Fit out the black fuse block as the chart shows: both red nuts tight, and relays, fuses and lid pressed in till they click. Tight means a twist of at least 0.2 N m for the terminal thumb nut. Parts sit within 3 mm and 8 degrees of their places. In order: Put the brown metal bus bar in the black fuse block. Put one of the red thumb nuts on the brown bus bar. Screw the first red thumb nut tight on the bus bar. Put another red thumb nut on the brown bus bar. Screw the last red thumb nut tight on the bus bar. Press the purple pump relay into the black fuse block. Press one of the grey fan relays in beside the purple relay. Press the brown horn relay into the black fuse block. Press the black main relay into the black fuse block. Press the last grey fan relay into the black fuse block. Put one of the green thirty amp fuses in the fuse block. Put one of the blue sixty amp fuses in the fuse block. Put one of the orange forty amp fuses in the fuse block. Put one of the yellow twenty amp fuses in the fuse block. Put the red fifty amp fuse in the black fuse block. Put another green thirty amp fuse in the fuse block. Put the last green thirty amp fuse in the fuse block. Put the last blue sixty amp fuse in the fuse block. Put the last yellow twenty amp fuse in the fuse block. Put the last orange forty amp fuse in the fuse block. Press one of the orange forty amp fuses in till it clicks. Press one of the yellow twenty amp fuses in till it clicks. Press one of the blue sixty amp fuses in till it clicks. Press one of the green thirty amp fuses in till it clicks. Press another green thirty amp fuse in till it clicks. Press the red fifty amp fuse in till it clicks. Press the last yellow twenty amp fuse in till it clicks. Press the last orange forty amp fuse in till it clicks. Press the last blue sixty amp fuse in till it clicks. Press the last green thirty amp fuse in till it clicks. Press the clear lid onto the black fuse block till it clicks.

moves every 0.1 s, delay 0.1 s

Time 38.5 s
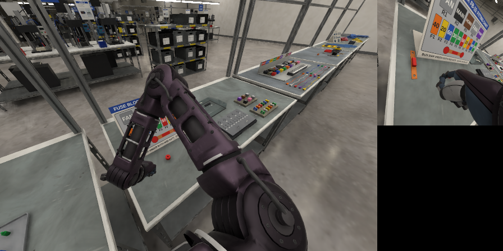C541 R453625313498600490516510598000t528565579i524592602m504534554r492532549l481531545e485533328 E451541

hold
hold
hold
hold
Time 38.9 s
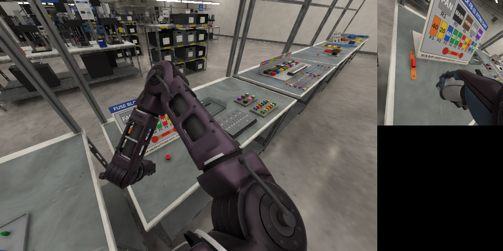C541 R454625313498600490516510598000t528565579i524592602m504534554r492532549l481531545e485533328 E451541

Rt500499502m500500501
Rt499487513i499499500m500499510
Rt494460526i497498502m500508533r500500501l501500501
Rt490437524i496497502m500535548r500501503
Rt488438512m501555540r500502505l501501503
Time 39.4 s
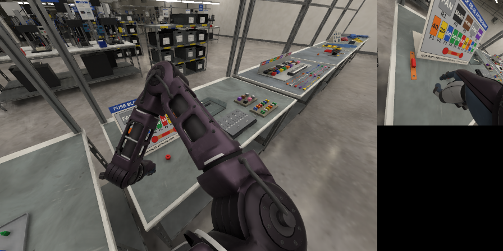C541 R454625313498600490516510598019t524534604i522592603m504539585r492532550l482531546e485533328 E451541

Rt489457500m501544521
Rt493478496m501528503r500501503
Rm500511499l500500501
Rr500500501l500500501
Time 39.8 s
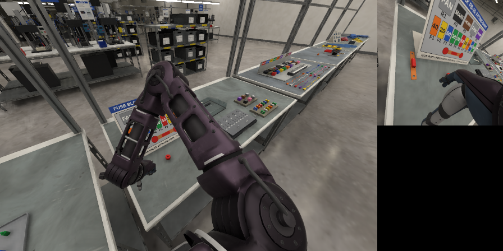C541 R454625313498600490516510598080t513491604i520587605m505587605r492533555l482532549e485533328 E451541

Rm500503500
hold
R499499500500497500500t500511501i500489500m500488500l500501501
R497499501500492500500m500488500
R495500503500487501500t500515501i500490500m500489500
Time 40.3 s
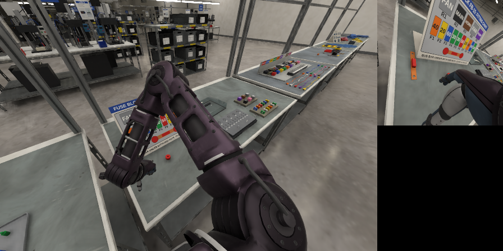C541 R453625313499599490513510599075t513495604i520581606m505583605r492533555l482532550e485532328 E451541

R494500505501483501500t500512500i500490500m500488500
R494499505501482501500t500512500i500488500m500488500
R494499505501482501500t500513500i500489500m500488500
R493499505500482501500t500503500i500497500m500495500e515503508
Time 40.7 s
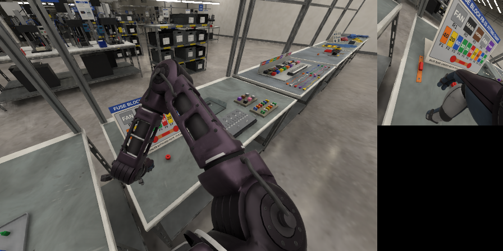C541 R451625316500600491489509599046t513510605i520567606m505569605r492533555l482533550e489532330 E451541

R493499505500482501500t501514498i500496499m500494498r500500499l501500499e518508510
R494500505501482501500t500502500i500496500m500496500r500500501l501500500e521510512
R493500505501481501500t500503500m500496500e521511511
R493500505501481501500t501514497i499491499m500492499r500501500l500500499e521511510
